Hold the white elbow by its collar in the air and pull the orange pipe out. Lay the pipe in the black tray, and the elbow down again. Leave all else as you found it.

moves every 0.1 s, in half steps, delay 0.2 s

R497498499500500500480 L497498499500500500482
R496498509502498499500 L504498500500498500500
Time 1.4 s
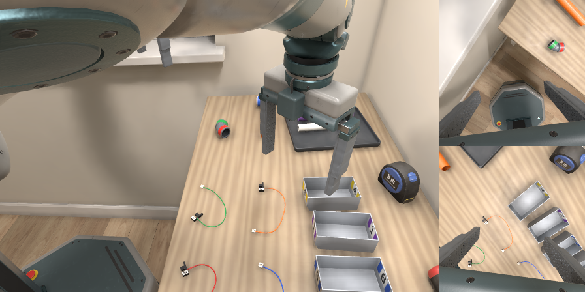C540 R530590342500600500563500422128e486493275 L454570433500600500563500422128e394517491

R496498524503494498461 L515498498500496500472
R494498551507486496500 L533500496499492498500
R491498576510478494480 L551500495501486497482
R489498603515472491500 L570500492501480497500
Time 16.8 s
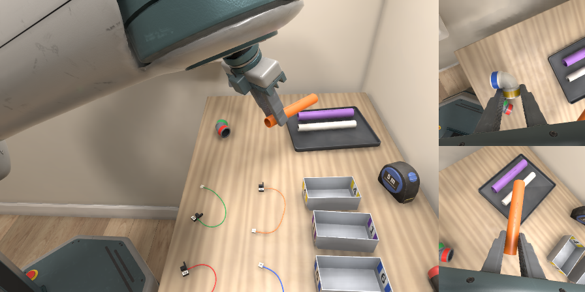C540 R533594388540590514550491414024e499501301 L509592427504600500594497465032e425532452

R583526531507546503500 L497510502
R573534528507546503500 L497508502500496500500
R556546519507544503500 L497508502
R538554512507540503500 L497506502
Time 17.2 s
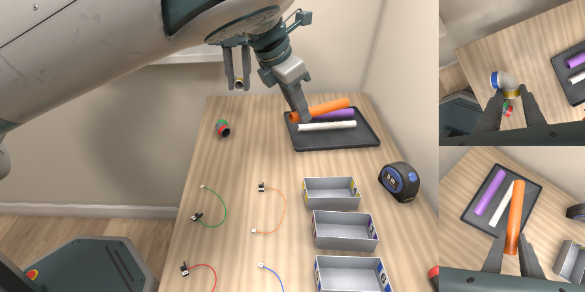C540 R548598393540591507526496404024e501504314 L509595427503600499594497467032e425533452

R523552502506530501500 L497506502498498501500
R512542500504522502500
R504524500503512501500 L496502500
hold
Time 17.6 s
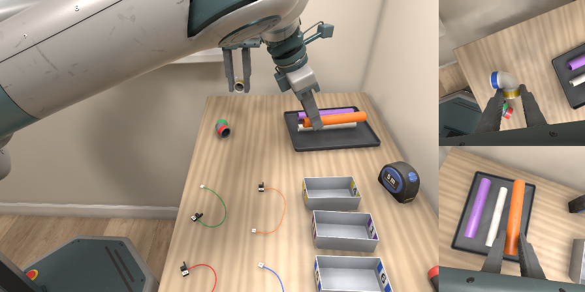C540 R555607395539592501505499400024e503509321 L509596428503600499595497469032e425534452

hold
hold
R497512499
R497524499
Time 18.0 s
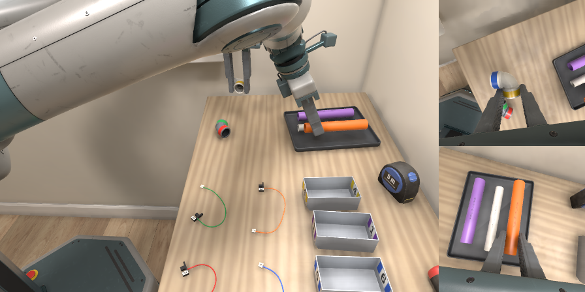C540 R555609395538592500501500400024e503510322 L509596428502600499595497469032e425534452

R499534498
R499532498e503512520
R499526498e501506521
R497518499500502500510e499502522
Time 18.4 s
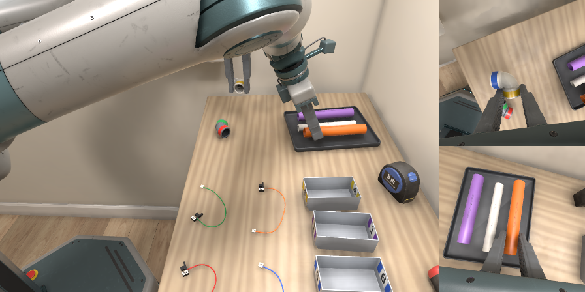C540 R555614395538592500501500400024e504512323 L509597428502600499595497469032e425534452

R497510499500502500508
hold
hold
hold
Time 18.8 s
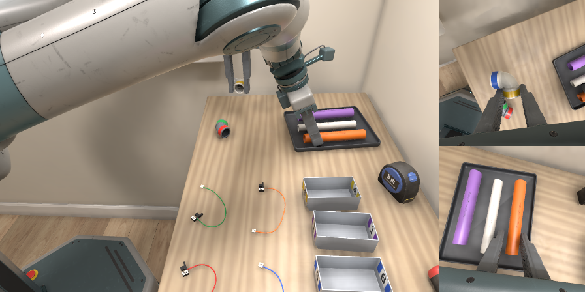C540 R555617395538592500500500400032e504511325 L509597428502600499595497469032e425534452

hold
R497488499 L495512503501496502500
R497474499 L496528505499492503500
R498452501 L495556508498488504500
R497432502500500500540e498486497 L496576509496488505500e506544487
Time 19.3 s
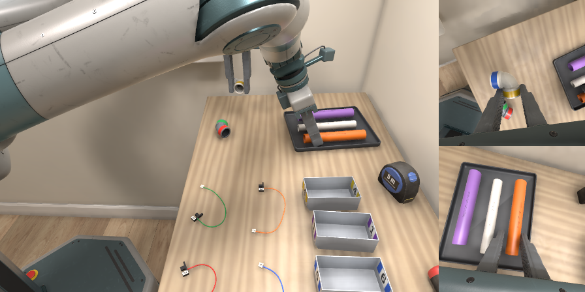C540 R555616395538592500500500400032e504511325 L509598428501600499596498471032e425536451

R494406501500498500540e487460487 L495584508
R490388499500498500540e482450483 L496582505498494501500
R487384498500500500528e479444485 L497564502
R483396499e483456487 L496548500
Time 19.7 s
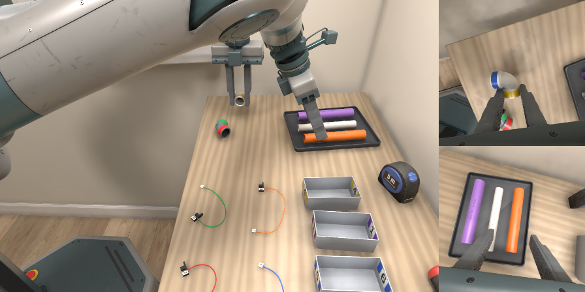C540 R555603395538592500501500400090e502504322 L509611429499600497597500476032e426542450

R487430501e488472496 L497526502
hold
R497488499 L497508502
hold
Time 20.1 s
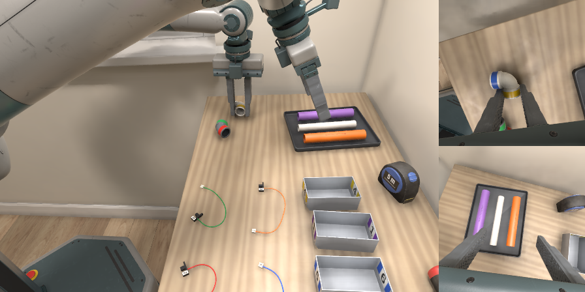C540 R553590395538592500501500400100e499498320 L509617429500600497597500476032e426546450

hold
hold
hold
hold
R497498502
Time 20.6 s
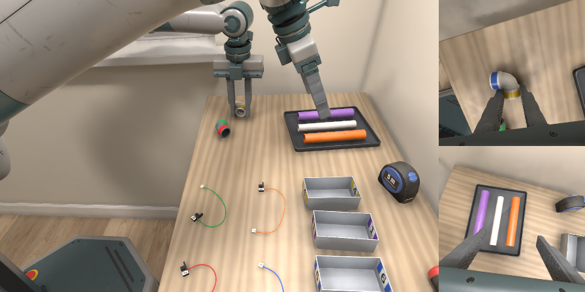C540 R553590395538592500500500400100e499498320 L509617429499600497597500477032e426546450

R498498504
hold
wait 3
L495504503500500500517
hold
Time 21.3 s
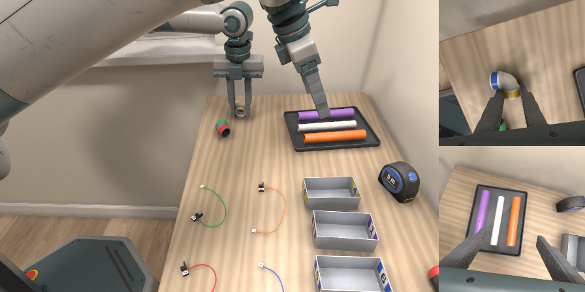C540 R553590395538592500500500400100e499498320 L509617429499600497597500477032e426546450

hold
hold
L496490498
L497482499
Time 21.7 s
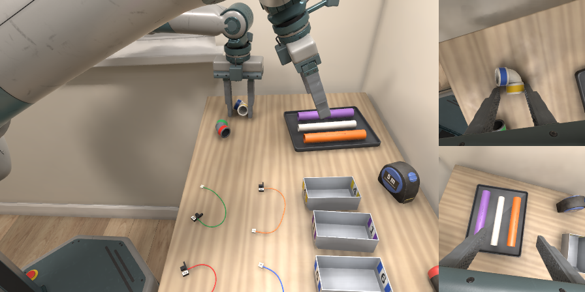C540 R553590395538593500500500400100e499498320 L508618430499600497597500477049e425546450

L497464499
L497444499
L496420500499500498540
L496396500500500500540
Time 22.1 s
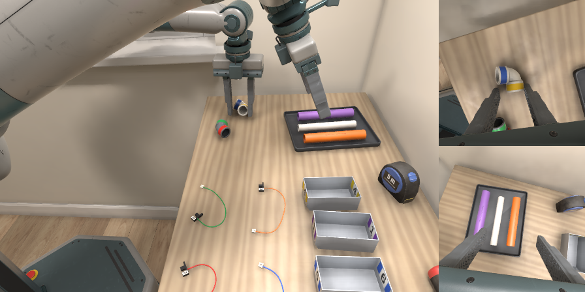C540 R553590395538592500500500400100e499498320 L509614429499600497597500477049e425544450

L497384502500500500540
L496386500500500500512
L496412500e505448481
L496446500
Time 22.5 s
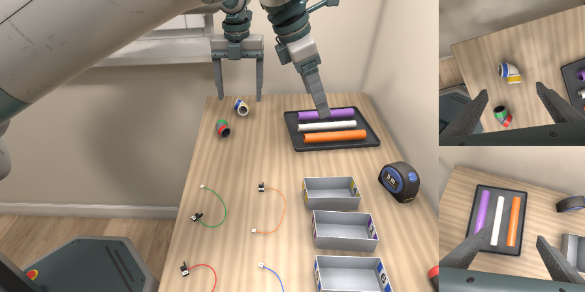C540 R553590395538592500500500400100e499498320 L509599430500600497597500477100e425535450

hold
hold
hold
hold
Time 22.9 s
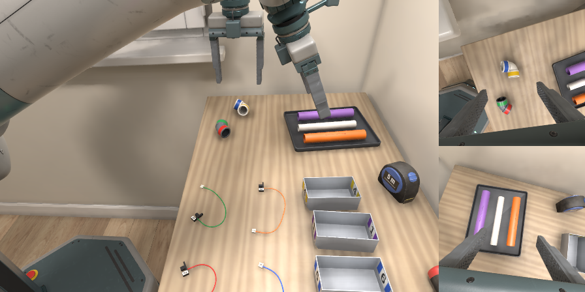C540 R553590395538592500500500400100e499498320 L509590430500600497597500477099e425530449

hold
hold
hold
hold
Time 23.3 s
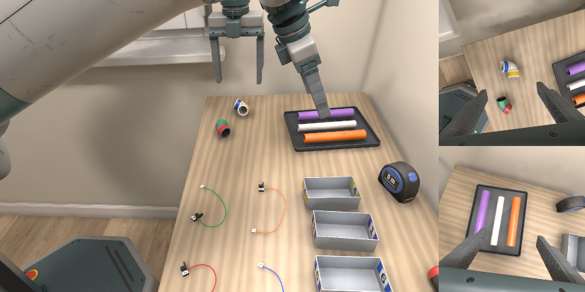C540 R553590395538592500500500400100e499498320 L509590430500600497597500477099e425530449

hold
hold
hold
hold
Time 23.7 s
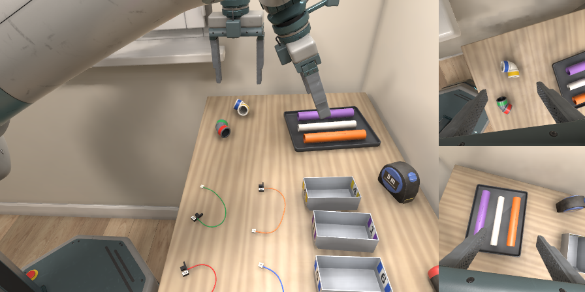C540 R553590395538592500500500400100e499498320 L509590430500600497597500477099e425530449

done
